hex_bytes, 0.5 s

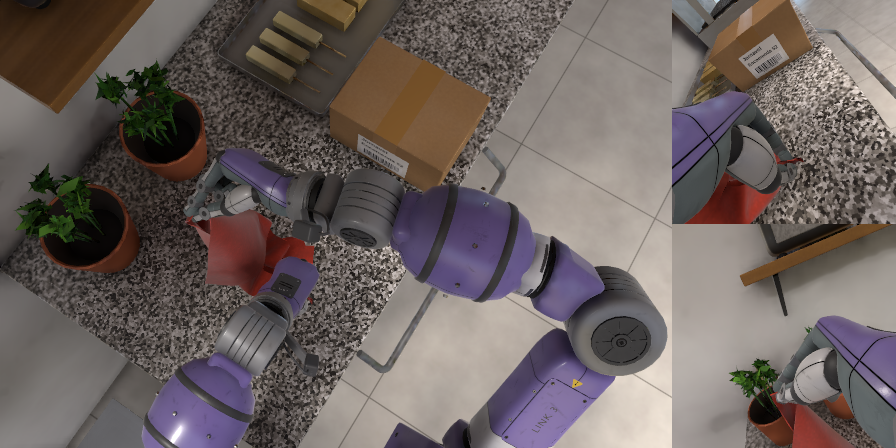R -174 700 224, -78 53 -32, -46 -15 88, 0, tips 9 42 125, 17 48 125, 6 45 63, -10 43 56. L -56 965 164, -1 100 0, -39 -1 -92, 0, tips 16 -39 123, 17 -55 124, 7 -45 63, -10 -43 56. Camera 1023, 0 96 28, 100 0 0

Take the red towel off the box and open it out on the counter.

800800800800800800FFF8008008008008008008008008008008008007E986C769800800800FFF800800800800800800800800800800800800
